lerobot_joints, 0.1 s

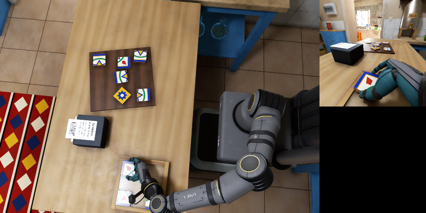R joints -79 63 -51 75 -12 61 160, 526 264 41, 69 -1 -72, -1 -100 0, 34, tips 14 7 105, 13 70 105, 5 38 52. Torso joints 523. Base. Camera 395 270 1032, 4 -26 -97, -99 -11 -1
{"j1.pos": -79.1, "j2.pos": 63.2, "j3.pos": -50.6, "j4.pos": 75.3, "j5.pos": -12.3, "j6.pos": 60.6, "j7.pos": 159.9, "grip.pos": 42, "thumb_x.pos": 13.5, "thumb_y.pos": 7.2, "thumb_z.pos": 104.7, "index_x.pos": 13.0, "index_y.pos": 69.8, "index_z.pos": 105.4, "middle_x.pos": 5.2, "middle_y.pos": 38.0, "middle_z.pos": 52.3, "t1.pos": 522.8, "forward.pos": 0.0, "left.pos": 0.0, "turn_left.pos": 0.0}

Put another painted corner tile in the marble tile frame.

{"j1.pos": -79.0, "j2.pos": 63.9, "j3.pos": -50.4, "j4.pos": 75.4, "j5.pos": -12.1, "j6.pos": 60.1, "j7.pos": 160.4, "grip.pos": 24, "thumb_x.pos": 14.4, "thumb_y.pos": 18.3, "thumb_z.pos": 104.2, "index_x.pos": 13.8, "index_y.pos": 59.4, "index_z.pos": 104.5, "middle_x.pos": 5.3, "middle_y.pos": 38.0, "middle_z.pos": 52.2, "t1.pos": 522.9, "forward.pos": 0.0, "left.pos": 0.1, "turn_left.pos": 0.0}
